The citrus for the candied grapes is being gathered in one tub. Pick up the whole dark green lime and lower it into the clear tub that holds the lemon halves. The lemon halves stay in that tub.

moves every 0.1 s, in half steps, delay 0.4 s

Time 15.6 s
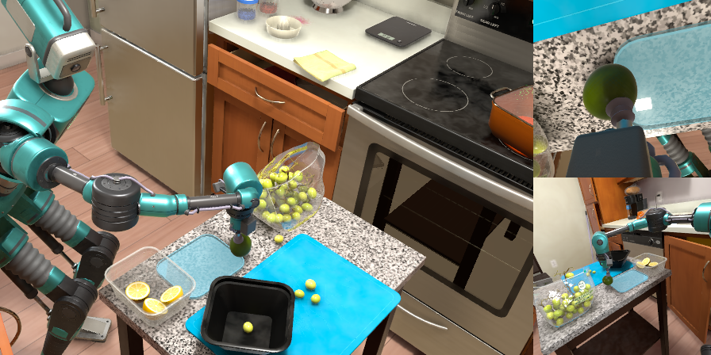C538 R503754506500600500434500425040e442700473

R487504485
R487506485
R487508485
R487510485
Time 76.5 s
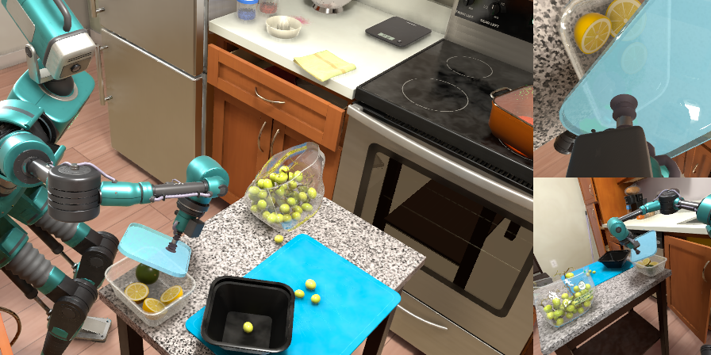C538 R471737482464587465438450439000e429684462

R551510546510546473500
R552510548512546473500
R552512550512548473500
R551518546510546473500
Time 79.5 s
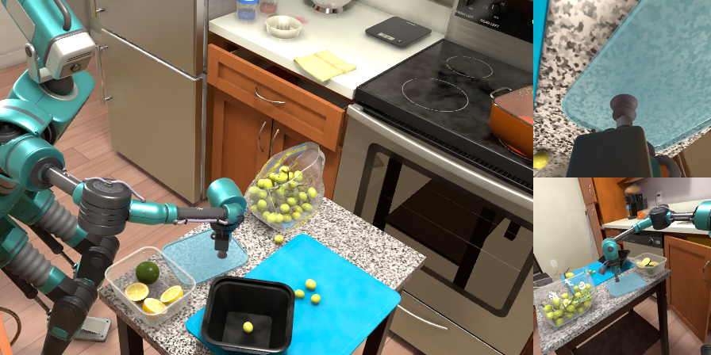C538 R495760503500600500400500505040e436696466

R429484437
R425496434
R427502434
R428504435
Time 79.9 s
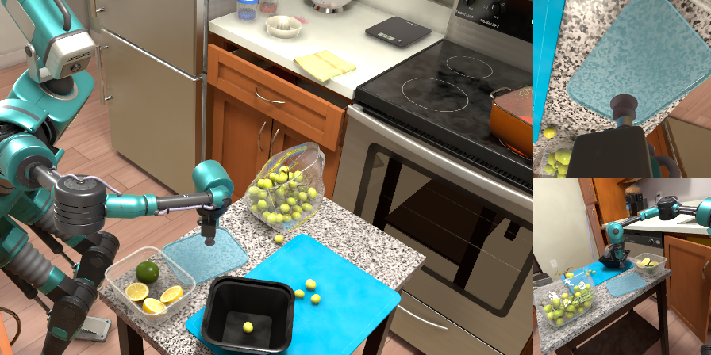C538 R485744495501600500400501505040e424689456

R441504448
R461502465
R479502480
hold
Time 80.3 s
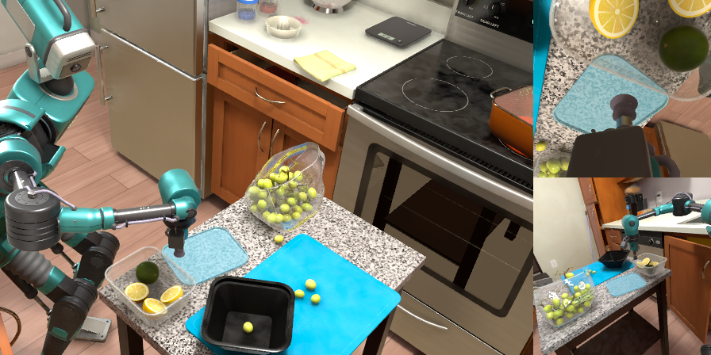C538 R466744479501600500400501505040e405692446

hold
hold
hold
R500514500
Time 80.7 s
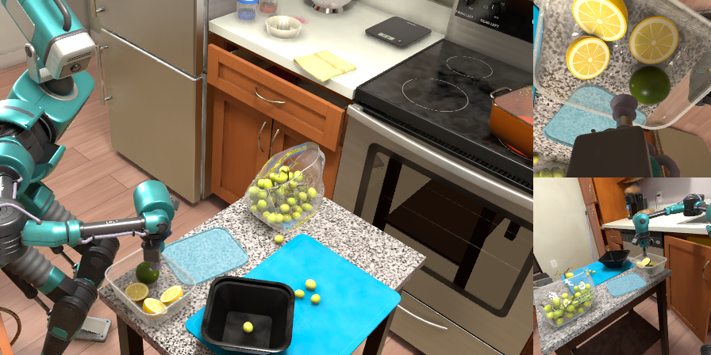C538 R460744474500600500400500505040e397694443

R499532503
R499550503
R499564503
R498566501e509510501
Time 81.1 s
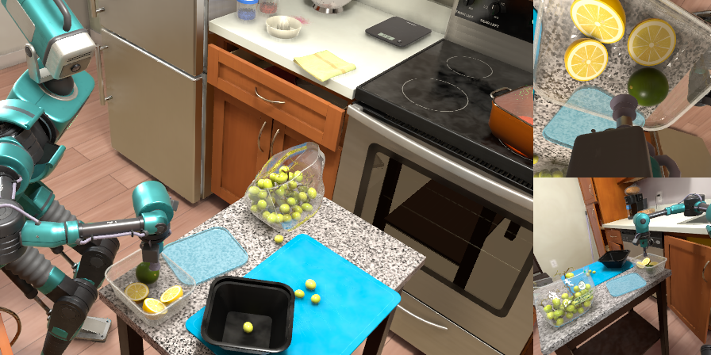C538 R460745474500600500400500505040e398695443

R500558500500500500460e511506501
R500544500
R500532500
R500522500
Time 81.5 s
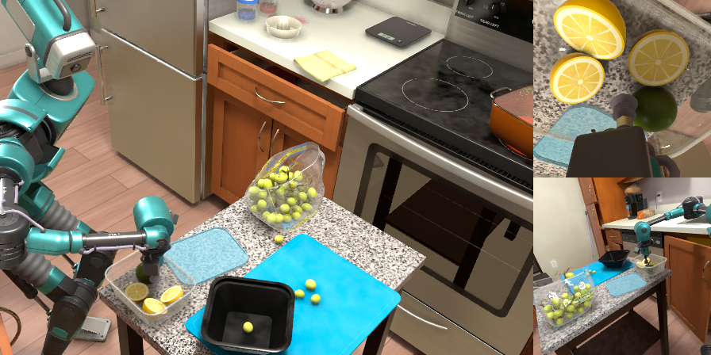C538 R460758474500600500400500505040e399697444

R500516500
hold
hold
hold
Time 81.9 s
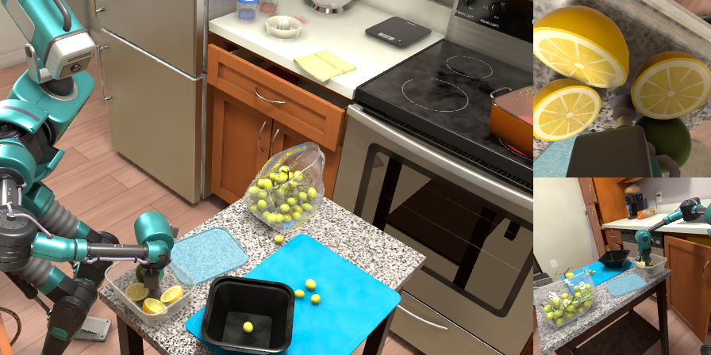C538 R460766474500600500400500505000e401699444

hold
R500490500
R501478502500502500500
R507470508500514500500
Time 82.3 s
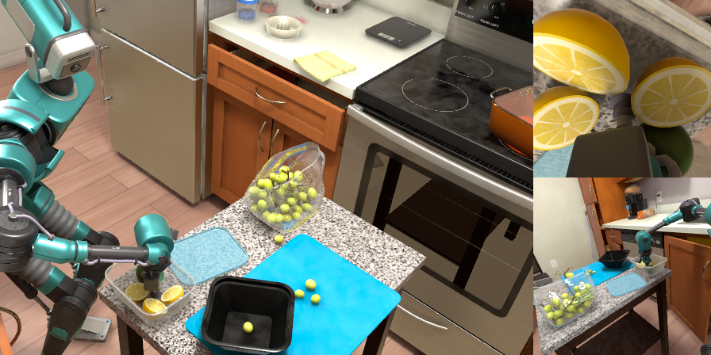C538 R460766474500600500400500505000e401699444

R514470516500526500500
R521480527500540500500
R525490532500550500500
R528496533500554500500e540490514
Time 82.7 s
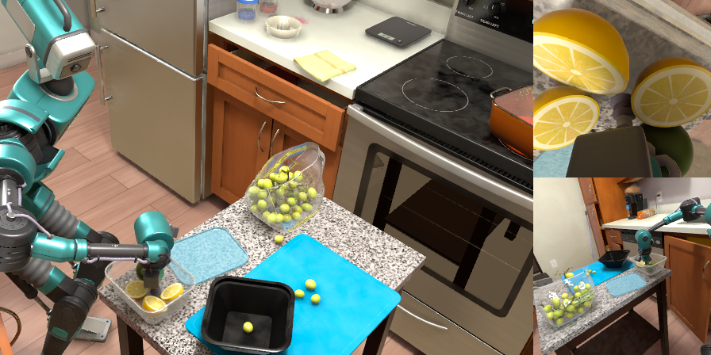C538 R461763475500600500400500510000e401698444

R528496533500556500500e542488518
R528496533500556500500e538492519
R526498534500556500500e538494519
R528498533500556500500e537496522
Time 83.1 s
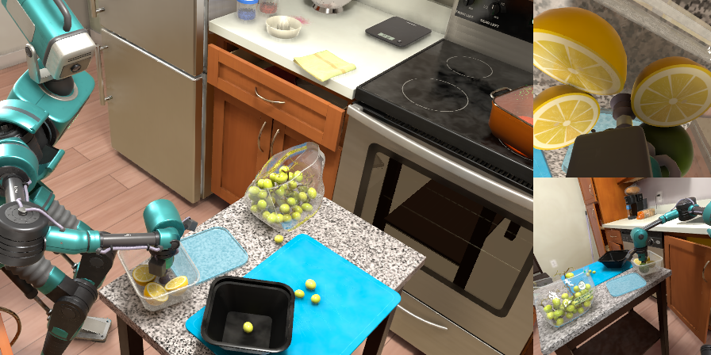C538 R466760481500600500410500544000e408696447

R529498530499554498500e536494520
R527498531499554498500
R528498528500556500500
R528500528500556500500
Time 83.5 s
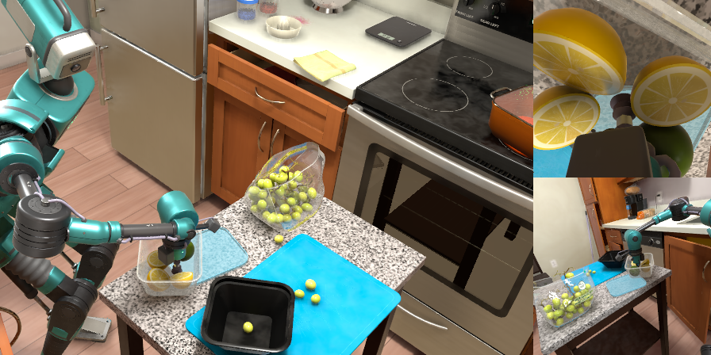C538 R472760489500600500436500577000e417695451

R528500528500556500500
R528500527500556500500
R527500525500554500500
R527502523500550500500e525494523
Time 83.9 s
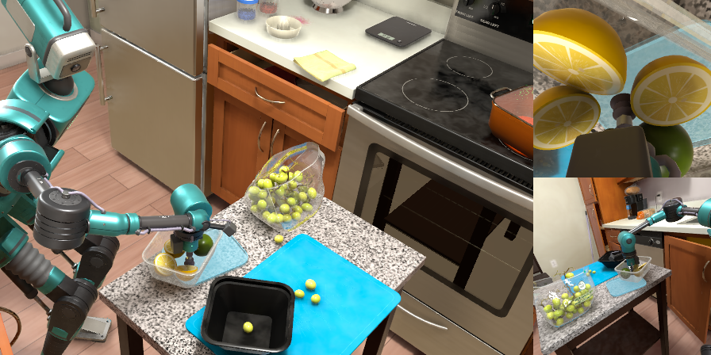C538 R480760496500600500479500598000e424695456

R522504522500544500500
R513512513500528500500
R499520498
R483518480
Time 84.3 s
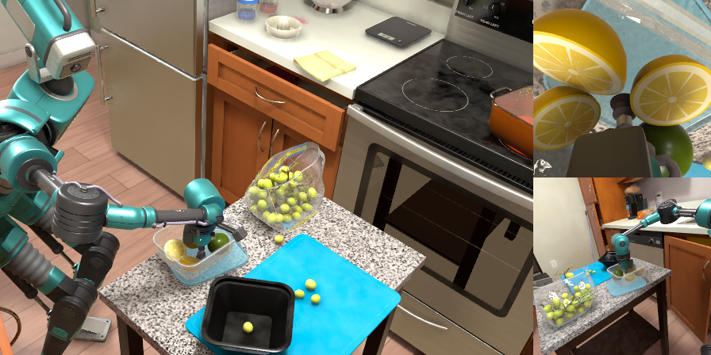C538 R486761501500600500518500598000e431695461

R470508466
R462502456500500500500
R458500451
R456498451
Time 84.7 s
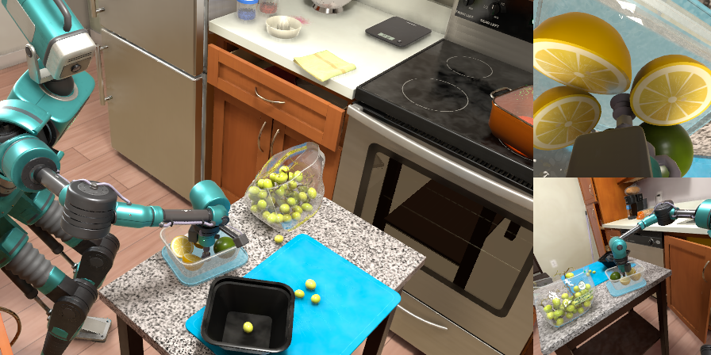C538 R485764500500600500527500596000e431696461

R459498453
R462498456
R466498461
R473498471
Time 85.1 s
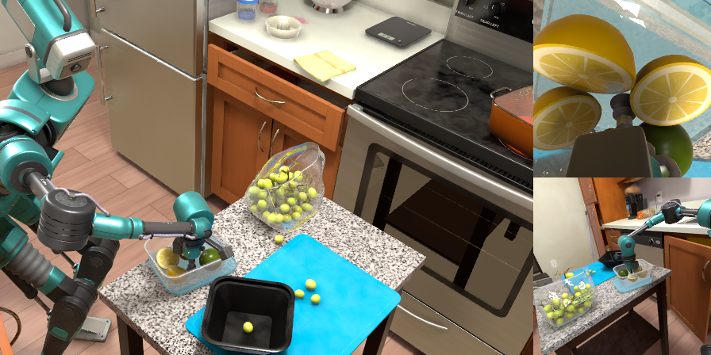C538 R476765490500600500527500596000e421696453

R483500480
R497500497e497494499
R507498508e513492506
R510500511
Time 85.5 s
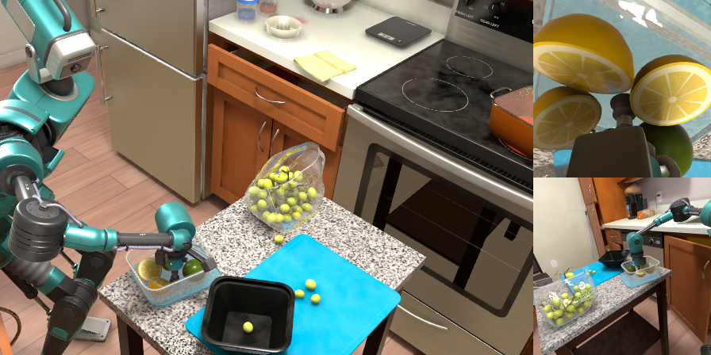C538 R468765481500600500527500596000e411697448

R506506506
R503504503
hold
hold
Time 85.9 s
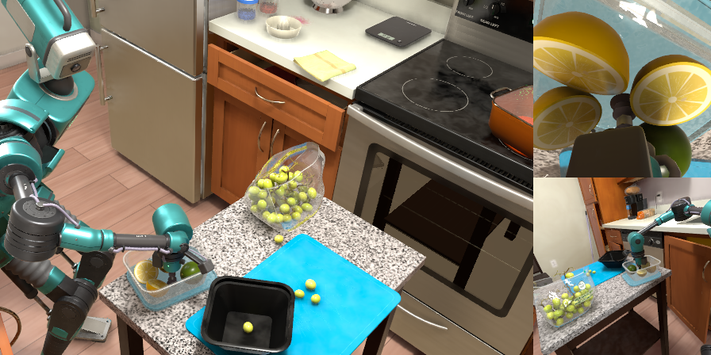C538 R469765482500600500527500596000e412696448

hold
R500500500500502500530
hold
R500500500500500500500
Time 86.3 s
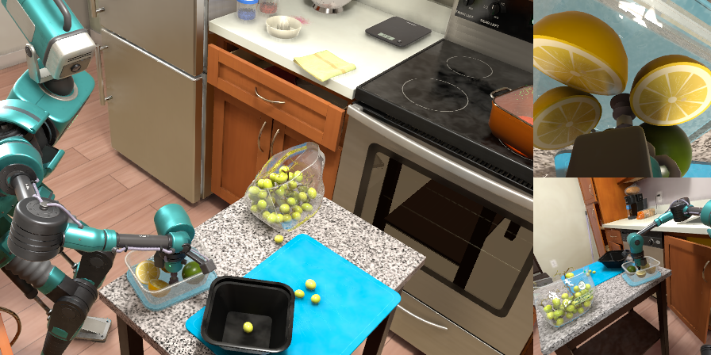C538 R469766483500600500527500596000e413696449

hold
hold
hold
R500490500
